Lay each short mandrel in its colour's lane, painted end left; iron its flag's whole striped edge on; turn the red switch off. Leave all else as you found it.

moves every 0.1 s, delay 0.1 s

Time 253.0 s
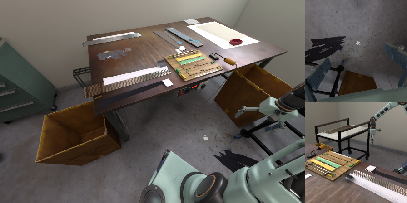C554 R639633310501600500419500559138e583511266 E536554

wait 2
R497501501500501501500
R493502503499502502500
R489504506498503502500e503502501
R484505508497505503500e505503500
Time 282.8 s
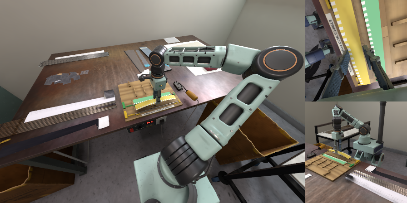C550 R507621357500600502469498595039e585540315 E482550

hold
hold
hold
hold
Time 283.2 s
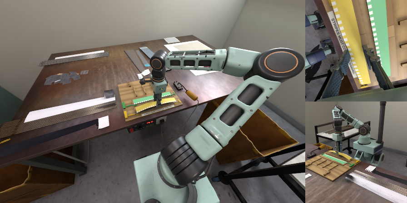C550 R507623356500600501469499595039e585540315 E482550

hold
R500501500
R499506500
R499512499
R499513499
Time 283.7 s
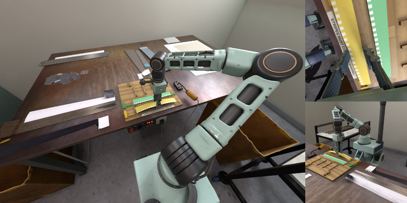C550 R507626356500600501469499595039e585541316 E482550

R500511500
R500507501
R500502500500500500509
hold
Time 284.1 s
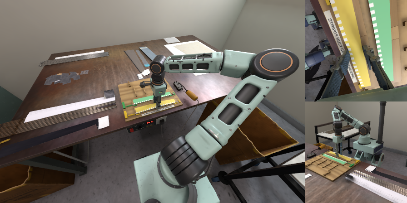C550 R507629356500600502469499595041e584541317 E482550

hold
hold
R500501500
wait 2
R500487500e501498498
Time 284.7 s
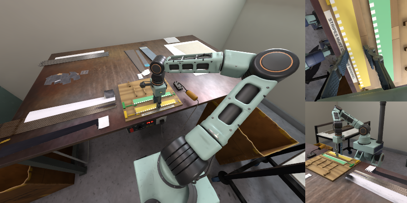C550 R507629356500600502469499595048e584541317 E482550

R502474501500502501512e504495491
R512473507503508507500e520502475
R523481513505514514500e537515458
R531489517507519520500e545528447
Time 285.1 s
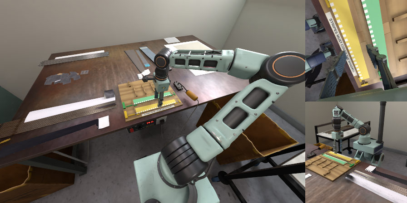C550 R512619359490599506481492598060e593543306 E482550

R533496519509521522500e543537443
R534499520509521522500e538542442
R534499520509521522500e530546444
R534499521509522522500
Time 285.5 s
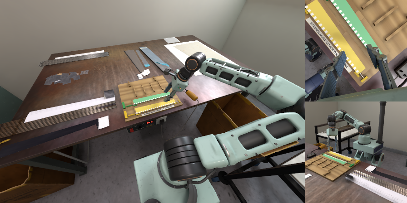C550 R527618367463589526517479596060e609561281 E482550

R534499520509522522500
R535499520509521522500e509548452
R535499520509521522500e504549456
R535499520509522521500
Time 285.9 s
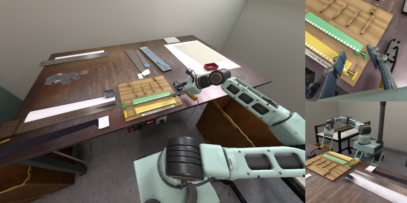C550 R542617376448568552554479581060e613582260 E482550

R534499519509521521500e495545465
R534499519509521521500e492546470
R533499519508520520500e492531474
R526499515507516516500e494511482
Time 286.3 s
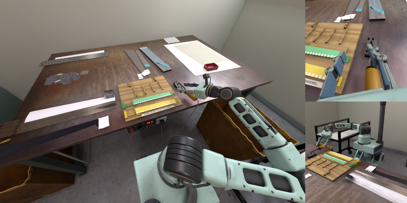C550 R557617385450543576581492558060e610600247 E482550

R519499510505512512500e497496486
R510499505
R503500501500502501500
hold
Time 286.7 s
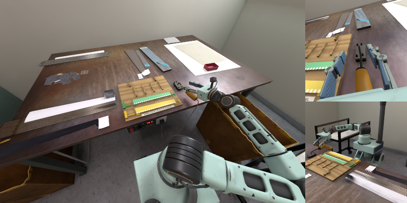C550 R562616388455534582587499549060e610599243 E482550

R500500500500500500500
hold
hold
R499508500
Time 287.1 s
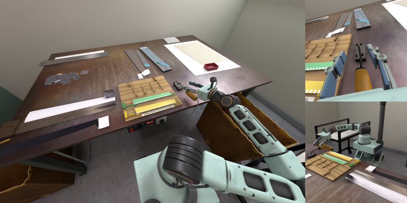C550 R562616388455534582587499549060e610599243 E482550

R499516499500500501500
R500519499e498508499
R500518500e500500499
R500518500
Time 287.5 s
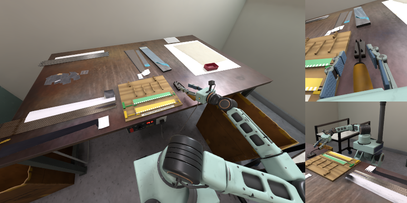C550 R562623387454533582587500549060e609601243 E482550

R500518500
R500516500
R500513500
R500508500
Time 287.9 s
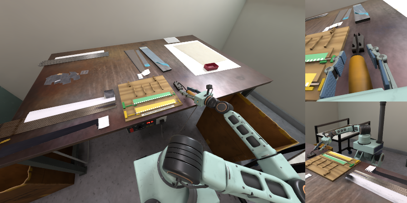C550 R562630387454533582587500549060e609605243 E482550

hold
hold
R500500500499499500460
R499500500500499500460
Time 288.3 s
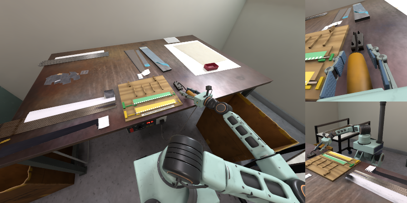C550 R562631387454534582587500549060e609605243 E482550

R500499500500500500460
R500500500500500500460
R500500500500500500461
hold
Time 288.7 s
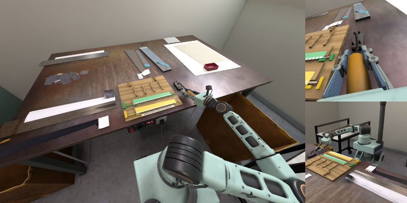C550 R562631387454534582587500549032e609605243 E482550

hold
hold
R500486500e501493501
R499471499500499500500e503484500
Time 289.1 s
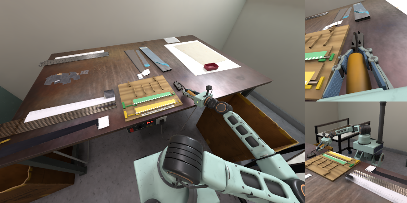C550 R562630387454534582587500549029e609604243 E482550

R495465496501494500500e502494502
R489469493502489500500e499515506
R485480491502485501500
R482491488502481501500e499523515
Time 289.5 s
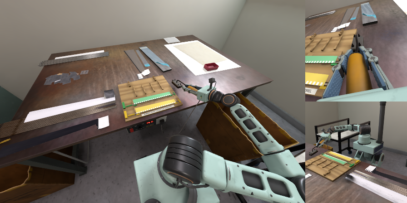C550 R558618384442537573578500562030e610603247 E482550

R481497487503480501500e500516517
R481498488503481501500e502505518
R481498488502481501500e504497520
R481499487501480501500
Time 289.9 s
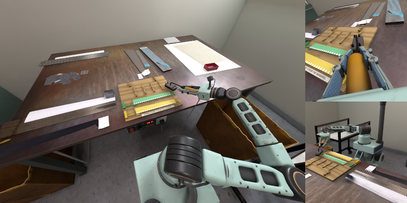C550 R549617379422536552555499583030e611605256 E482550

R481499487501481501500
R481499487501481501500
R481499487501481501500
R482498488501481501500e498506531
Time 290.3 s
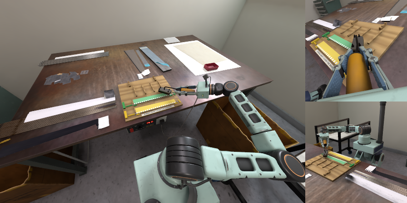C550 R541618373411537526527500596030e612604268 E482550

R485498490500485501500e498505524
R489499492500489502500
R494499495501494502500
hold
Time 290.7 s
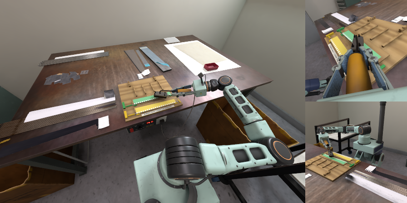C550 R536617370408537509510500600030e612605277 E482550

hold
hold
R500504501502500505500
R500509501505500507500e497514495
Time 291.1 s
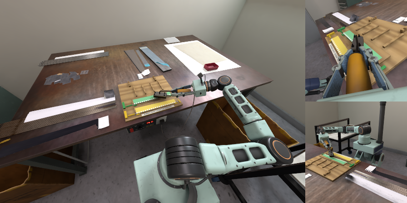C550 R536618370407535510510498599030e612606276 E482550

R500510501506500507500e498511494
R499509501505500505500
R499509500e499505498
R500508500501500502500e500499499
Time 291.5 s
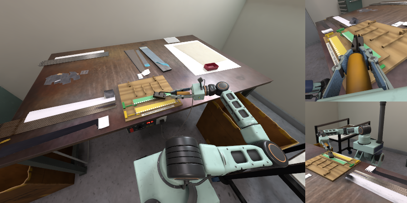C550 R536623371405529512510493599030e611609274 E482550

R500504500e500500499
Re500501500
R500501499
hold
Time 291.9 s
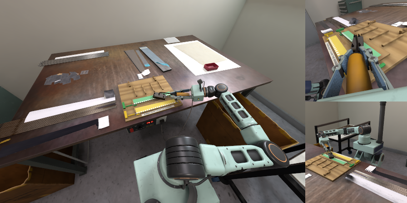C550 R536624371405528513511492599030e611609274 E482550

hold
hold
R499495500
R496491499e503486501
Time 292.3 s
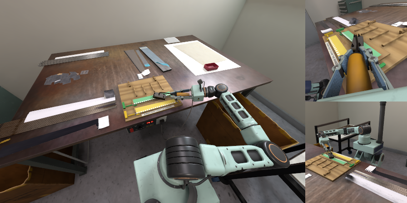C550 R536624371405528512511492599030e611609274 E482550

R484489494e504482498
R472492490e502492495
R470497489501499503500e500502496
R476500491e499506497
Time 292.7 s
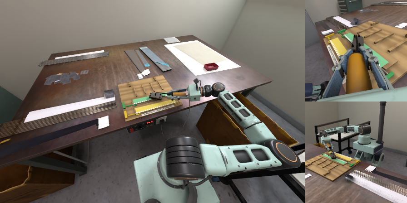C550 R526622367405529512510492599030e613603273 E482550

R487505495e498509499
R496508498e498510499
R500506501e498510501
Re499506500
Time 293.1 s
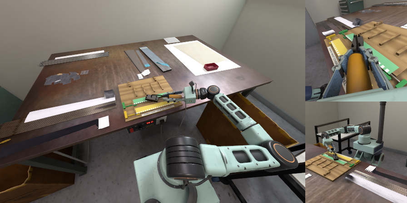C550 R522625366404527512510492599030e612606272 E482550

R500501500
hold
hold
hold
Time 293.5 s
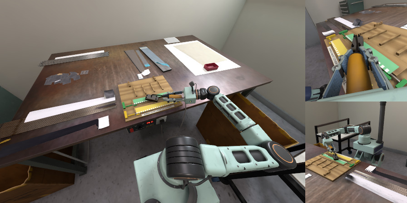C550 R522625366404527512510492599030e612606272 E482550

R499495500
R496490499e501495500
R484489494e501496499
R472492490e500501499
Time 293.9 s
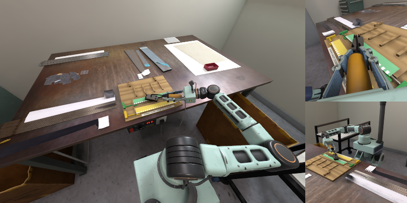C550 R519622365405529512510492599030e612604272 E482550

R470497489e499504501
R476500491e499506500
R487505495e498509501
R496508498e498510500
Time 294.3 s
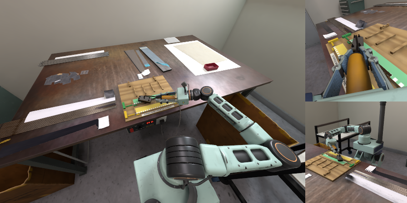C550 R509623361405529512510492599030e612604272 E482550

R500505500501500502500e498509499
Re499506498
hold
hold
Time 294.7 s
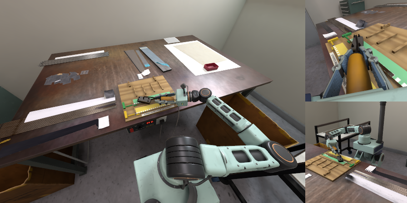C550 R509624361405527512510491599030e612606272 E482550

hold
R499495500
R496490499e501496501
R484489494e500497503
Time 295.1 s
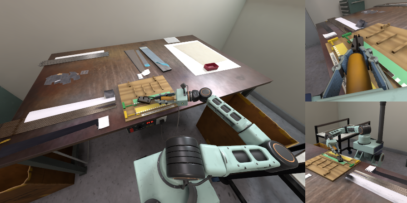C550 R509623361405529512510492599030e612604272 E482550

R472493490500500503500e499502504
R469498489e499504505
R476502491e498507506
R487506495e498509503
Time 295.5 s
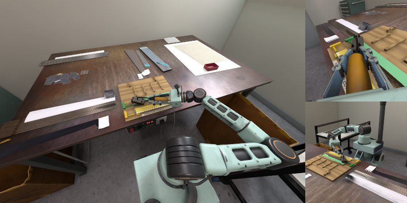C550 R497622357405528513511492599030e612603275 E482550

R496507498e498511499
R500505500e498510499
Re499507498
hold
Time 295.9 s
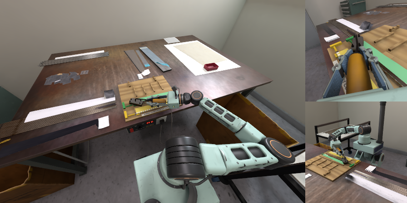C550 R496625357404526512511492599030e612605275 E482550

hold
hold
R500495499
R502490495500500501500e501496495
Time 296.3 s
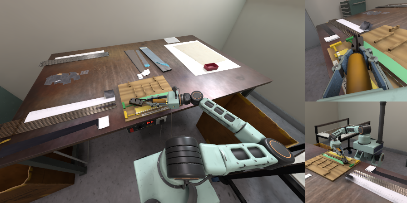C550 R496624356404527512511492599030e612605274 E482550

R507489477e501498474
R513493460e499504452
R514497457501499502500e497506447
R511501466501499502500e494508458
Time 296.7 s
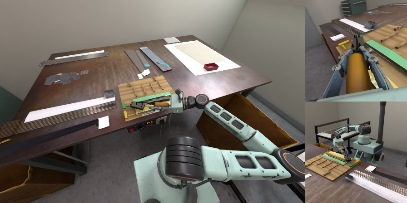C550 R500622343405527513511491599030e612603258 E482550

R506505481e495509475
R502508493e496511491
R499506499e498508500
Re499505500
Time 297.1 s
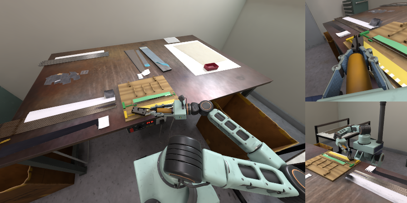C550 R502624338404526512510491599030e611605252 E482550

R500500500e500500499
Re500500499
Re500501499
Re499503501
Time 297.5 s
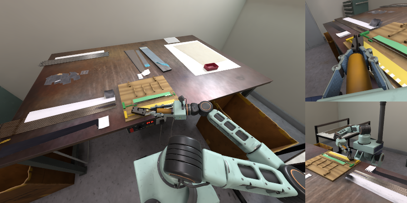C550 R502625338404526512510491599030e611605252 E482550

Re499503501
hold
hold
R501494500
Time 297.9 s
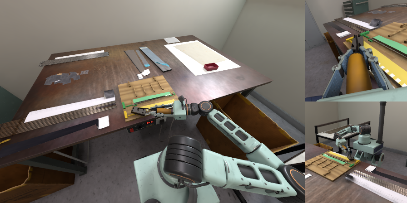C550 R502625338404526512510491599030e611606252 E482550

R504490502e501496500
R516489506e500498498
R529493510500500502500e498504496
R532497511e498505495
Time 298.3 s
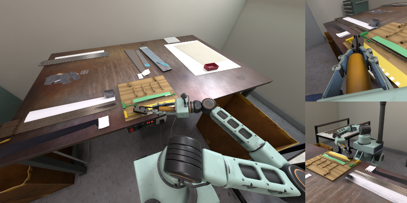C550 R509622340405527512510492599030e611603251 E482550

R524501508e498505497
R513506505e498507498
R503508501500500501500e498509499
R499505500e499507499
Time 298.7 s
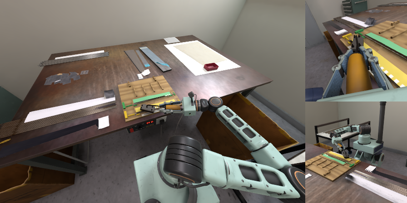C550 R515624343405528512510492599030e611605251 E482550

Re499505500
hold
hold
hold
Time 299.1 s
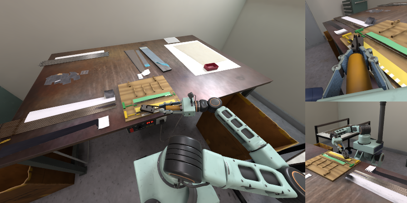C550 R515624343404527512510492599030e610606251 E482550

R501495500
R504490501
R516490505e500499501
R529494510e500502500
